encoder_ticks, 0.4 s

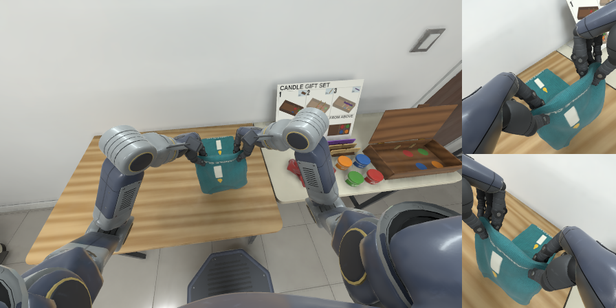R joints 31 39 -42 127 42 -104 34, 410 -75 1037, -3 31 -95, 96 28 6, 2, tips 17 35 125, 22 51 126, 9 52 126, -12 47 122, -28 49 109. L joints 23 42 -46 126 35 -105 44, 408 37 1037, -2 -31 -95, -97 24 -5, 2, tips 16 -35 125, 22 -52 126, 8 -52 127, -13 -47 122, -28 -49 109. Torso joints 585. Base. Head -8 52. Camera 107 -10 1439, 61 -8 -79, -14 -99 0
2396,2497,1571,3493,2525,861,2435,2,17,35,125,22,51,126,9,52,126,-12,47,122,-28,49,109,2312,2528,1522,3486,2447,859,2551,2,16,-35,125,22,-52,126,8,-52,127,-13,-47,122,-28,-49,109,585,0,0,2048,1959,2640

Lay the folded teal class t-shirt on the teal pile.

2416,2452,1549,3515,2502,859,2418,0,20,76,103,18,27,114,5,38,119,-12,47,121,-28,50,109,2323,2485,1494,3506,2416,866,2546,0,20,-77,103,18,-28,114,5,-37,119,-13,-47,122,-28,-49,109,585,0,0,2048,1959,2640
